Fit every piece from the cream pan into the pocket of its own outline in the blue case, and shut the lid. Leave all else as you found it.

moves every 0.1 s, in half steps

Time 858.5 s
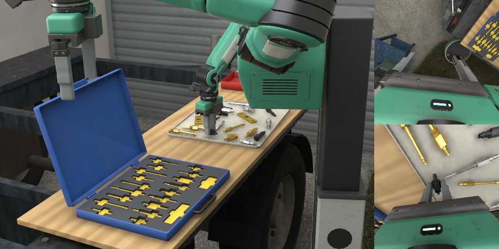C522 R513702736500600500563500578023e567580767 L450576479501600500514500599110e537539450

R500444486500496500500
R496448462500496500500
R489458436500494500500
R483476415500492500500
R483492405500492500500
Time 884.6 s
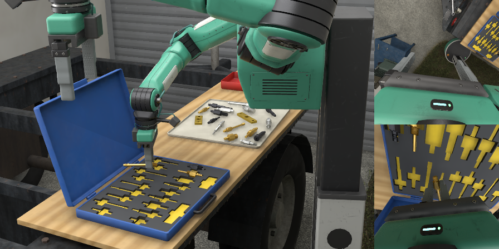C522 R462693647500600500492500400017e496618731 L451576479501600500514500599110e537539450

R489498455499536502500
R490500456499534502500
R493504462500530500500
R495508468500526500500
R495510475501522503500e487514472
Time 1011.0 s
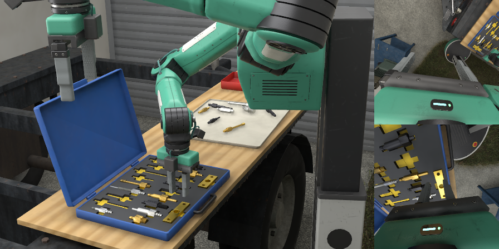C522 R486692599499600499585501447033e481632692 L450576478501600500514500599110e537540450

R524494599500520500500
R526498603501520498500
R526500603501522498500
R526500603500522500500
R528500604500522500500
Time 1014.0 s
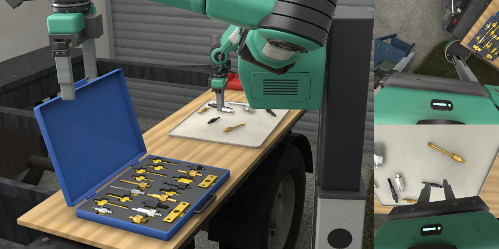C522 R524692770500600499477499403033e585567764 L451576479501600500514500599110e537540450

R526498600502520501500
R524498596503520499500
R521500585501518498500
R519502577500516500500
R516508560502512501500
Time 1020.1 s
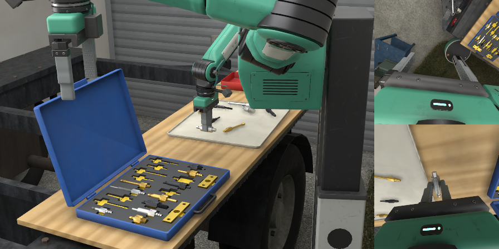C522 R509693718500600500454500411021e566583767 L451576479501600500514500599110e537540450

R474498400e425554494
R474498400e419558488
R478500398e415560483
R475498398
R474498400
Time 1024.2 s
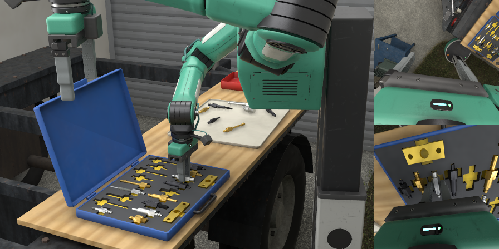C522 R489703641499600500454500411023e506630731 L450576479501600500514500599110e537540450

R503500502499500502504
hold
hold
R502498501
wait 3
R503486502
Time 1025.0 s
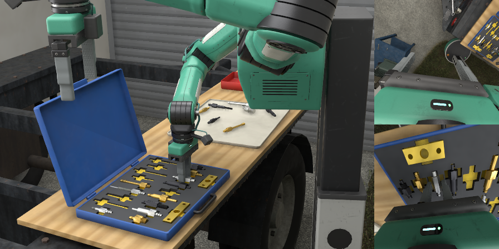C522 R489702641499600500454500411025e506630731 L450576479501600500514500599110e537540450

R504470505500502500500
R507460512500510500500
R509460523500518500500
R516468541500526500500e526478538
R526476560501532498500e542472549
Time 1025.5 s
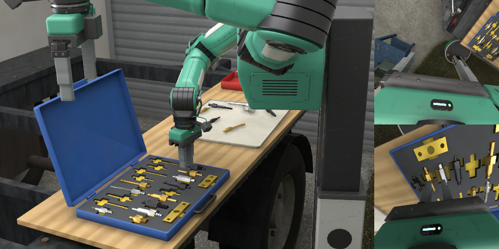C522 R491693646499600500443500418025e509626737 L450576479501600500514500599110e537540450

R529488569500534500500e560472555
R532496573500534500500e568472556
R532500576498534499500e572468554
R530500574498534499500e572462551
R530498574500536500500e572456547
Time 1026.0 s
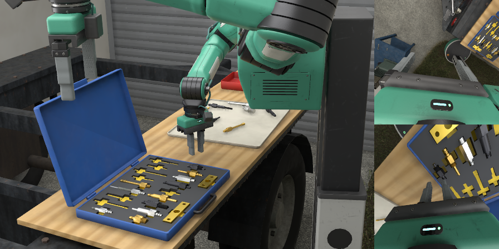C522 R499692668500600499417499444025e528617752 L451576479501600500514500599110e537540450

R530500574500536500500
R530500574500536500500
R530500574500534500500
R530498574500534500500
R530500574500536500500
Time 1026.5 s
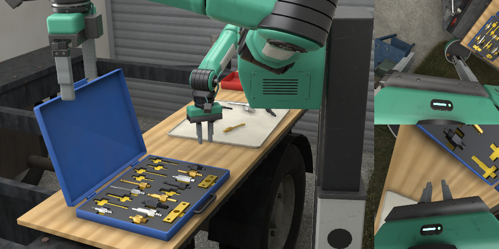C522 R507692689500600499403499475025e549603763 L451576479501600500514500599110e537540450

R530500574500536500500
R530498574498534499500
R532498576498536499500
R530500574500536500500
R530500574500534500500
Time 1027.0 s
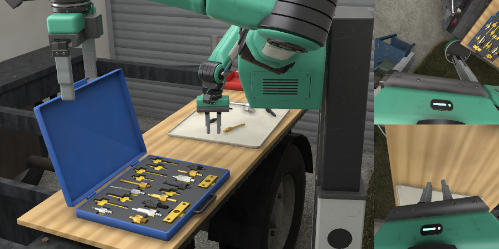C522 R516692710500600499400500510025e566586767 L451576479501600500514500599110e537540450

R530498574500534500500
R532498573500536500500
R530500572500536500500
R530500574500536500500
R530500574500534500500e533460493
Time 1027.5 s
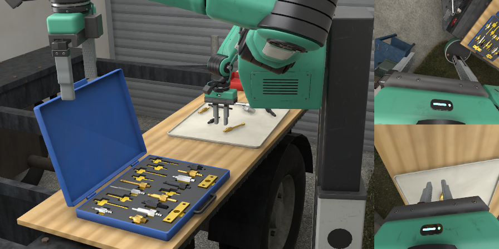C522 R523692728499600498408500540025e576570766 L451576479501600500514500599110e537540450

R530498572500534500500e532464492
R528498568500534500500e524472492
R526502562500530500500
R523508553500524500500
R518512542500520500500
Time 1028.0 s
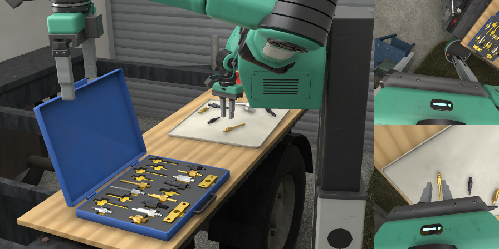C522 R530693748498600498425500566025e582563764 L451576479501600500514500599110e536540450

R512516529500518500500
R508518517500512500500
R506516506500508500500
R503508502
hold
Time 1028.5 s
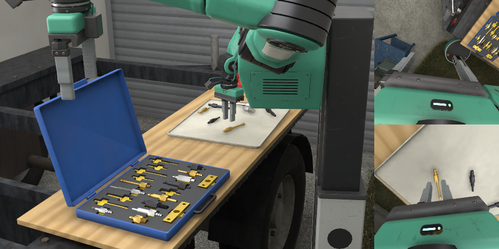C522 R531697751498600498431500572025e581564765 L451576479501600500514500599110e536540450

hold
hold
hold
hold
R501498498
hold
R501498498
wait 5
R501516498
R501534498
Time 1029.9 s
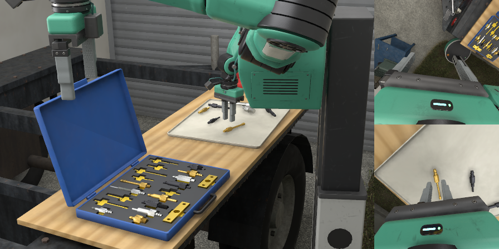C522 R531697751498600498431500572025e581565765 L451576479501600500514500599110e536540450

R502540501
R503534502
R503526499502502501500
R503518499
R501508498500500500500
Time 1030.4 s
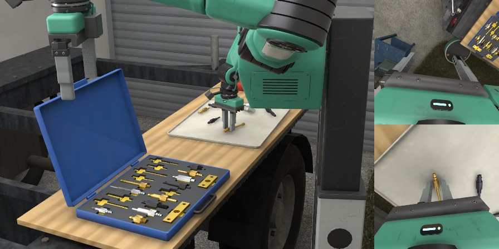C522 R531707751498600499432500573025e576572766 L450576479501600500514500599110e537540450

hold
hold
hold
R503498499500500500475
hold
hold
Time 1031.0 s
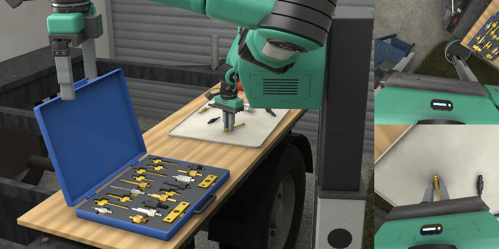C522 R531707750498600498432500573015e576572766 L451576479501600500514500599110e536540450

hold
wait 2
R502484501
R502468501500498500500
R501462498500490500500
R499464494500482500500
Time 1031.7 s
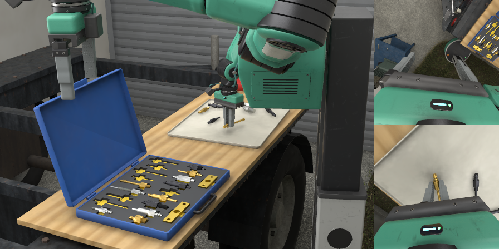C522 R531702751498600498429500571015e579568765 L451575479501600500514500599110e537540450

R495464490500474500500
R489464484500468500500
R485470476500466500500
R482478469500464500500
R478488467500464500500
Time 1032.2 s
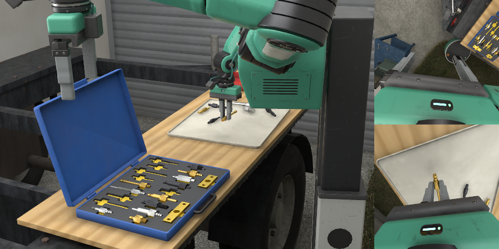C522 R528694746499600498413500550015e581565765 L451576479501600500514500599110e536540450

R475494465499464502500
R474498462499464502500
R474498462500464500500
R474498462500464500500
R476498463500464500500
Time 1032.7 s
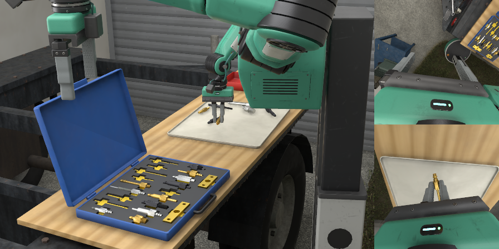C522 R520693735500600498401500513015e576570766 L451576479501600500514500599110e536540450

R476500463500464500500
R477500466500464500500
R475498465499464502500
R475498465501464503500
R476498463502464501500
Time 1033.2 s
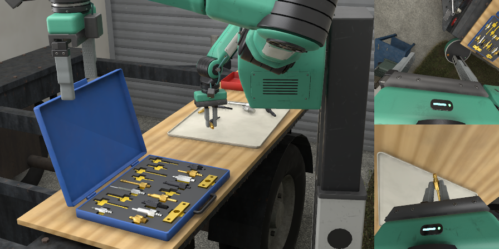C522 R513693726500600498402500482015e571578767 L451576479501600500514500599110e537540450

R474498462500462500500
R475498465500464500500
R475500465500464500500
R476500463500464500500
R476498463500464500500
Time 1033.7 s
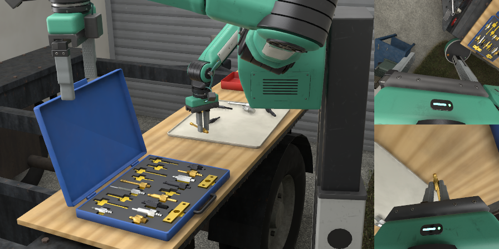C522 R505693715501600499416500445015e564587767 L451576479501600500514500599110e537540450

R476498463500464500500
R476498463499464502500
R475498465499464502500e463524495
R475498465500462500500
R475498465500464500500
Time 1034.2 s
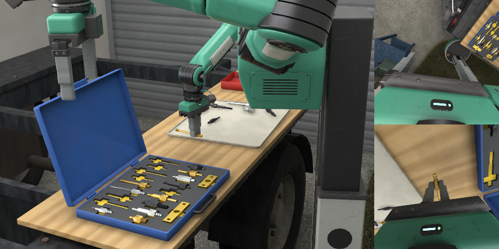C522 R498693705501600499441500419015e554595765 L451576479501600500514500599110e537540450

R476500463500464500500
R475500465501464503500
R475498465499464502500
R476498463500464500500
R475498465500464500500
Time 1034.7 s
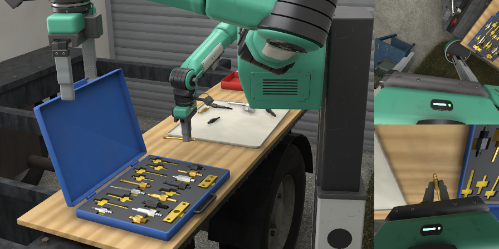C522 R491693695501600500472500404015e544603762 L451576479501600500514500599110e537540450

R475500465500464500500
R475500465500464500500
R477498466499464502500
R476498463499464502500
R476498463500464500500e451514480
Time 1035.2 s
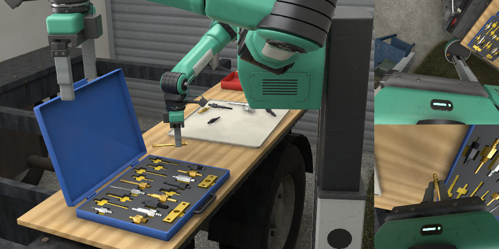C522 R483693685501600500507500400015e533609757 L450576479501600500514500599110e537540450

R475498465500462500500
R475498465499462502500
R475498465499464502500
R477498466500466500500
R475498465500464500500
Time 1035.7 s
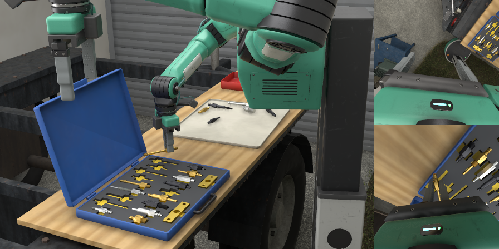C522 R477693675501600500538500408015e521613751 L450576479501600500514500599110e537540450

R475498465499464502500
R475498465499464502500
R477500466500464500500
R475498465500464500500
R475498465499462502500
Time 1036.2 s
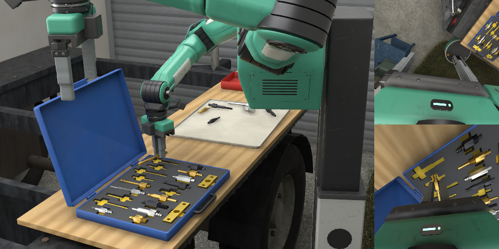C522 R469693665501600501567500426015e509615744 L450576479501600500514500599110e537540450

R477498466499464502500e457498470
R475498465500464500500
R475498465500464500500
R477498466499464502500
R477498466499464502500
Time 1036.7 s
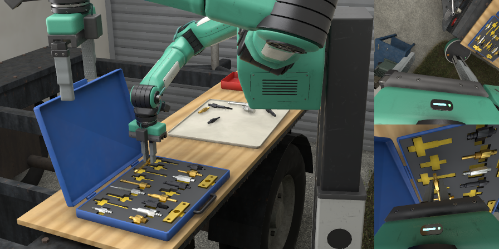C522 R462693655500600501589500454015e498615736 L450576479501600500514500599110e537540450

R477498466500464500500
R475498465500464500500
R475498465500464500500
R475498465499464502500
R476498468497464501500
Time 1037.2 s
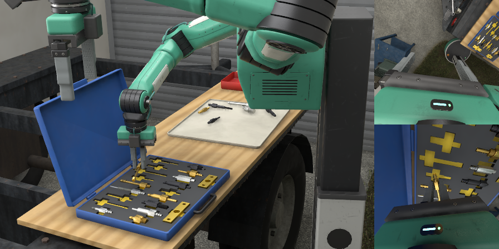C522 R454693644499600501600501492015e489614726 L450576479501600500514500599110e537540450

R479498470498466499500
R489498481500480500500
hold
hold
hold
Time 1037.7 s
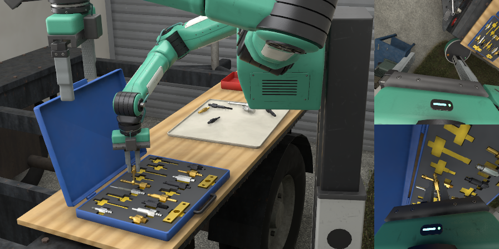C522 R450693639500600501600500508015e485614722 L450576479501600500514500599110e537540450

hold
R502498501
hold
R503498502
hold
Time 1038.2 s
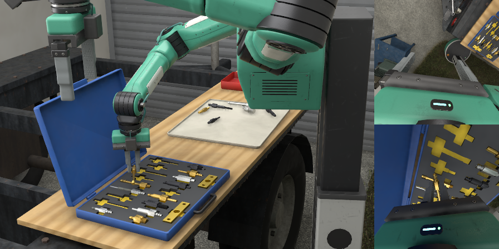C522 R450693639500600501600500507015e485614722 L450576479501600500514500599110e537540450

hold
hold
R490498486500484500500
R479498470500468500500
R475498465500464500500
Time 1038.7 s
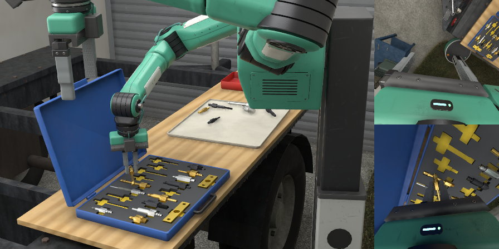C522 R448693636500600501598500519015e483613718 L451576479501600500514500599110e537540450

R475498465500464500500
R475498465499462502500
R477498466499462502500
R476498468500464500500
R476496468498466499500
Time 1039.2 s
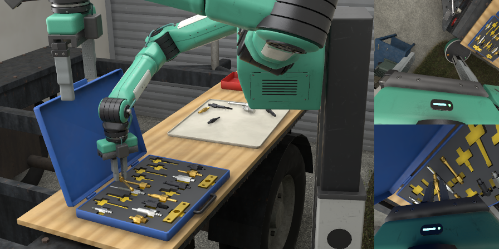C522 R441693626500600501585500553015e476611708 L451576479501600500514500599110e537540450

R475496465498464499500
R475498465499464502500
R477500466499464502500
R478502467500464500500
R481504471500468500500
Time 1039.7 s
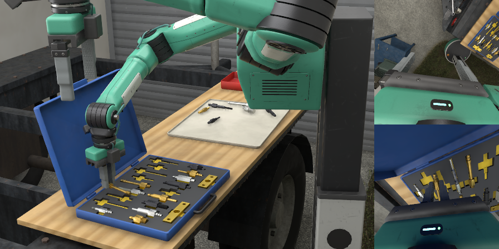C522 R433694616500600501562500579015e471610696 L450576479501600500514500599110e537540450

R485506476500474500500
R487508480499478502500
R490512486499482502500
R494516491
R498516496500498500500
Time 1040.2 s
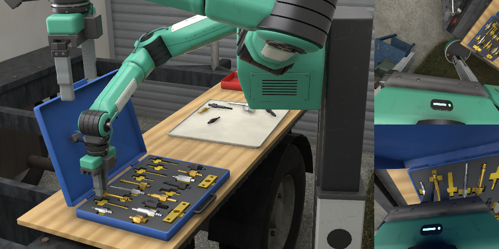C522 R430697611500600500546500589015e469611689 L450576479501600500514500599110e537540450

R501510498
hold
R503498502
hold
hold
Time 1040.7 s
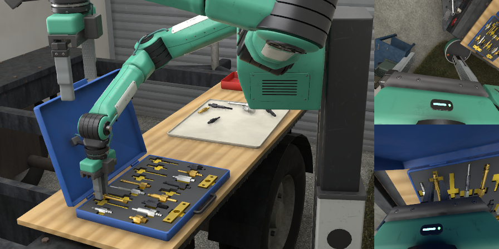C522 R429699610500600500546500589015e469612688 L450576479501600500514500599110e537540450

hold
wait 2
R502506501
R502512501
R503510502
R502506504
